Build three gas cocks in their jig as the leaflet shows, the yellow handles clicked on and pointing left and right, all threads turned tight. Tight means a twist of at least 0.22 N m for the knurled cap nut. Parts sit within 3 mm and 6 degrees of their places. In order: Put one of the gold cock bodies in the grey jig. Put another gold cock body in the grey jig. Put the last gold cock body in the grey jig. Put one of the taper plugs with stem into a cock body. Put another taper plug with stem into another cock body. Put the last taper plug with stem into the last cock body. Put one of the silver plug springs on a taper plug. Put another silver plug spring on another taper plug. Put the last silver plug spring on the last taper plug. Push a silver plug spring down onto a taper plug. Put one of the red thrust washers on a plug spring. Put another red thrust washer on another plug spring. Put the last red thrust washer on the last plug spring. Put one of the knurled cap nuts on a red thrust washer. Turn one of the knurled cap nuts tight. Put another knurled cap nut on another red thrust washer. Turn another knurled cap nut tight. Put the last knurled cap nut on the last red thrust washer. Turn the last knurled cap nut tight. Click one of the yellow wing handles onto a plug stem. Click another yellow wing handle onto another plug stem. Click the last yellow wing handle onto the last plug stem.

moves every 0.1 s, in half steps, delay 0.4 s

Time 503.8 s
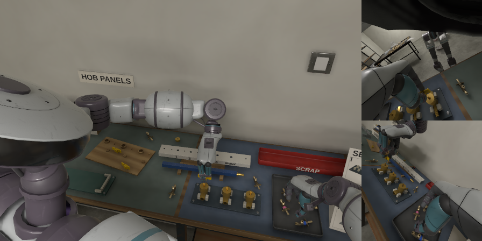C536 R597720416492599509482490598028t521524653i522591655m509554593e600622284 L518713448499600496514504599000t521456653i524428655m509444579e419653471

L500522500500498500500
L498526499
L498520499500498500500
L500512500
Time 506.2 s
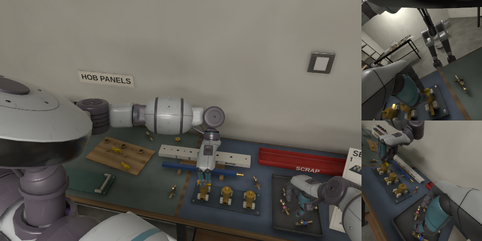C536 R597720416492599509482490598028t521524653i522591655m509554593e600622284 L518721448499600496513504599000t522456653i524427655m509444579e419657470

L500504500t504478491i504522491
L500506500t506464483i507535483m500501501
L500510500t507457478i509542477
L500514500i508543476
L500516500t507457478m500500499
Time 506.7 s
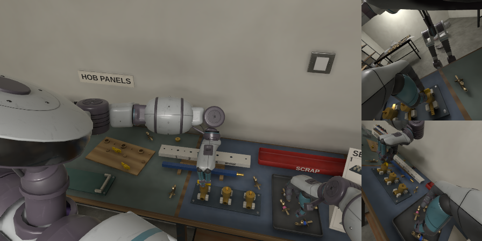C536 R597720416492599509482490598028t521524653i522591655m509554593e600622284 L518721448499600496513504599000t522456653i524427655m509444579e419657470

L500520500
L500522500
L500524500
hold
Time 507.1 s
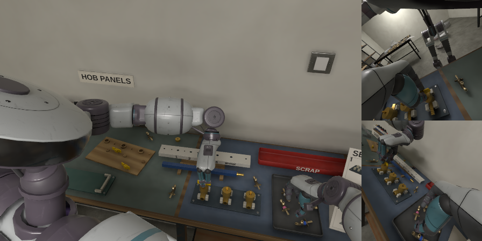C536 R597719416492599509482490598028t521524653i522591655m509554593e600622284 L518722448500600496513504599000t522455653i524428655m509445580e419657470

hold
hold
L500512500t503477491i504523490
L498504499t499500500i500501500
L500502500t500501500i500499500
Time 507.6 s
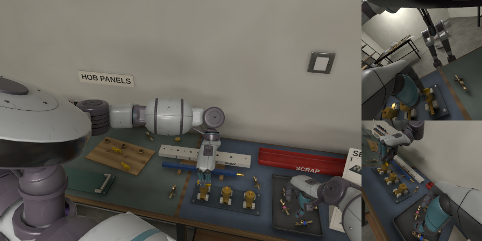C536 R596720416492599509482490598028t521524653i522591655m509554593e600622284 L518722449500600496513504599000t521454653i524428654m509445579e419657470

L500502500
Lt501500500
L498496499500498500500i500500499
L492476503500494500500t500504500i499496500m500500501
L481454509500484500500t501508500i499492500m500500502e462476515
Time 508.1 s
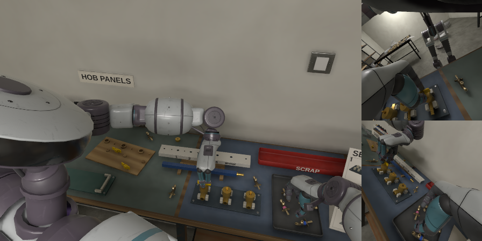C536 R597720416492599509482490598028t521524653i522591655m509554593e600622284 L518722449499600496513504599002t521457653i524426655m509445579e419658470

L452448523500456500500m500501509e402474523
L418462538498428499500t500504500i499497500m500501506e340484521
L397482546497412497500m500503506e303492510
L392494548497408497500m500502505e298490493
